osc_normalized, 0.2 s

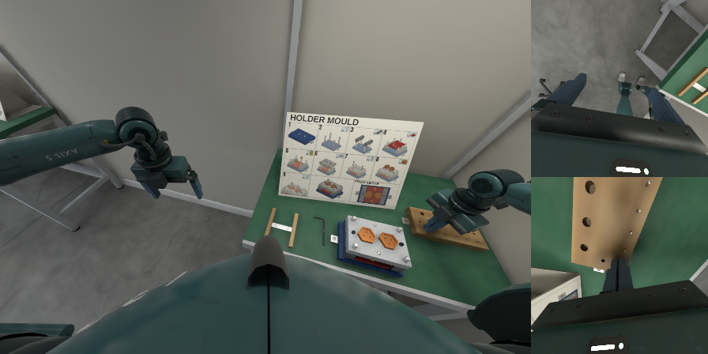R 367 -506 44, 0 0 -100, -97 -25 0, 2. L 400 248 161, 0 0 -100, 0 -100 0, 110. Base. Camera 108 1 555, 67 1 -74, 1 -100 0

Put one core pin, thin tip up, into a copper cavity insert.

[-0.007, 0.056, 0.166, 0.000, 0.000, 0.000, 1.00, 0.000, 0.000, 0.000, 0.000, 0.000, 0.000, -1.00, 0.000, 0.000, 0.000]
